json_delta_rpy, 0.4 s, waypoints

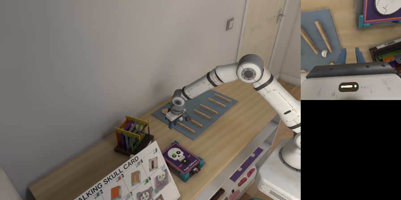R 656 216 89, 21 0 -98, 3 100 0, 28. Base. Camera -34 1005 1049, 59 -54 -59, -70 -71 -5

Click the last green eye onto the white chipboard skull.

{"arm": {"position": {"x": 105.6, "y": -111.1, "z": 0.6}, "rotation": {"roll": -0.4, "pitch": -4.3, "yaw": 0.3}}, "base": {"forward": -0.1, "left": 0.0, "turn_left": 0.0}}
